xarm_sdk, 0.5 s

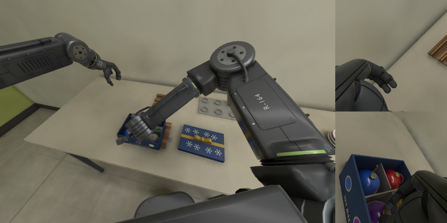R 425 66 66, 0 0 -100, 97 26 0, 3, tips 12 27 104, 13 48 106, 6 38 54, -8 35 48, -18 35 44. L 638 152 222, 0 -1 -100, -89 46 0, 38, tips 13 -14 104, 20 -64 105, 5 -64 105, -8 -34 56, -18 -33 50. Base. Camera 131 -13 527, 65 -12 -75, -18 -98 0
right.set_servo_cartesian([425.2, 66.4, 66.2, 179.9, 0.0, 104.9])
right.set_gripper_position(35)
right.move_thumb(12.3, 26.7, 104.2)
right.move_index(13.3, 47.8, 105.7)
right.move_middle(5.7, 37.6, 54.1)
right.move_ring(-8.4, 35.4, 48.1)
right.move_little(-18.5, 35.0, 43.9)
left.set_servo_cartesian([637.6, 151.8, 221.5, -179.8, -0.3, -117.5])
left.set_gripper_position(399)
left.move_thumb(12.9, -13.8, 104.2)
left.move_index(19.6, -64.2, 105.2)
left.move_middle(5.3, -64.3, 104.9)
left.move_ring(-8.3, -33.8, 55.7)
left.move_little(-17.6, -32.6, 50.3)
base.move(0.0, 0.0, 0.0)

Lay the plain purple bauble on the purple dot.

right.set_servo_cartesian([425.1, 66.5, 66.1, 179.9, -0.1, 104.9])
right.set_gripper_position(162)
right.move_thumb(12.1, 18.8, 104.3)
right.move_index(12.1, 58.5, 105.8)
right.move_middle(5.7, 36.6, 58.1)
right.move_ring(-8.4, 35.4, 49.2)
right.move_little(-17.5, 33.0, 45.9)
left.set_servo_cartesian([637.6, 151.8, 221.5, -179.8, -0.2, -117.5])
left.set_gripper_position(402)
left.move_thumb(13.1, -13.6, 104.2)
left.move_index(19.8, -63.7, 105.4)
left.move_middle(5.2, -63.7, 105.3)
left.move_ring(-8.4, -33.9, 56.2)
left.move_little(-17.3, -32.6, 50.4)
